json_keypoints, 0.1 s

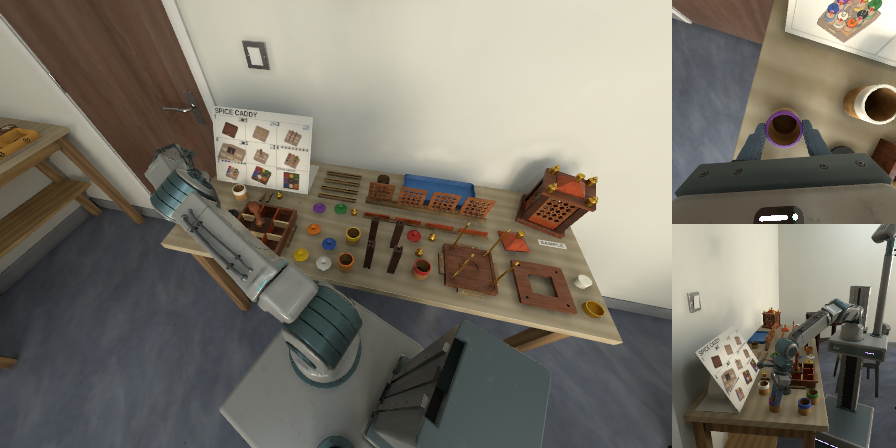R 783 -166 51, 15 -15 -98, -71 -70 -1, 51. Base. Head -55 52. Camera -33 89 743, 36 -50 -79, -82 -58 0
{"arm": {"points": [765.1, -148.5, 168.4, 808.4, -141.1, 51.2, 758.2, -190.9, 50.9]}, "base": [0.0, 0.0, 0.000], "head": [-0.953, 0.907]}

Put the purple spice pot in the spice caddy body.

{"arm": {"points": [765.3, -148.3, 174.2, 805.0, -144.5, 57.0, 761.8, -187.3, 56.8]}}
